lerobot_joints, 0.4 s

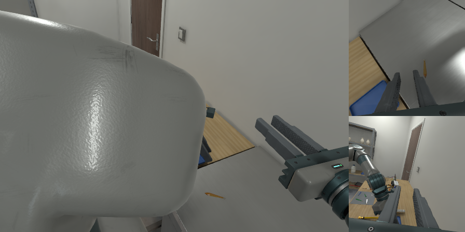R joints 53 0 -23 138 -120 83 12, 455 123 469, 24 97 -7, 97 -24 8, 30. L joints -50 107 42 141 -116 53 41, 504 315 172, 49 -21 -84, -53 -85 -9, 30. Torso joints 754. Base. Camera 79 -75 726, 45 68 -58, 87 -49 10
{"right_j1.pos": 53.4, "right_j2.pos": -0.1, "right_j3.pos": -22.7, "right_j4.pos": 137.6, "right_j5.pos": -120.2, "right_j6.pos": 82.6, "right_j7.pos": 11.7, "right_grip.pos": 23, "left_j1.pos": -49.6, "left_j2.pos": 106.6, "left_j3.pos": 41.8, "left_j4.pos": 140.7, "left_j5.pos": -115.5, "left_j6.pos": 52.6, "left_j7.pos": 40.7, "left_grip.pos": 24, "t1.pos": 754.5, "forward.pos": 0.0, "left.pos": 0.0, "turn_left.pos": 0.0}

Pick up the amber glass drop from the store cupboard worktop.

{"right_j1.pos": 53.6, "right_j2.pos": -0.2, "right_j3.pos": -22.7, "right_j4.pos": 137.6, "right_j5.pos": -120.2, "right_j6.pos": 82.7, "right_j7.pos": 11.9, "right_grip.pos": 23, "left_j1.pos": -57.4, "left_j2.pos": 126.2, "left_j3.pos": 33.1, "left_j4.pos": 133.4, "left_j5.pos": -119.4, "left_j6.pos": 37.6, "left_j7.pos": 48.4, "left_grip.pos": 24, "t1.pos": 753.9, "forward.pos": 0.0, "left.pos": 0.0, "turn_left.pos": 0.0}
